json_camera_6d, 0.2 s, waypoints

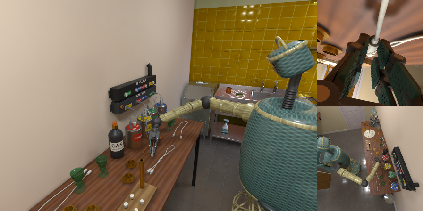R -45 334 1228, -11 88 -46, 99 6 -13, 16. Base. Camera 804, 1 -94 -35
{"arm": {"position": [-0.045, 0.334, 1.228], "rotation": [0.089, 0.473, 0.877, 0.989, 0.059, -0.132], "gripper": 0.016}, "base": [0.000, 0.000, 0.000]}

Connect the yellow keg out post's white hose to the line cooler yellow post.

{"arm": {"position": [-0.031, 0.282, 1.215], "rotation": [0.130, 0.455, 0.881, 0.983, 0.060, -0.176], "gripper": 0.000}, "base": [0.000, 0.000, 0.000]}
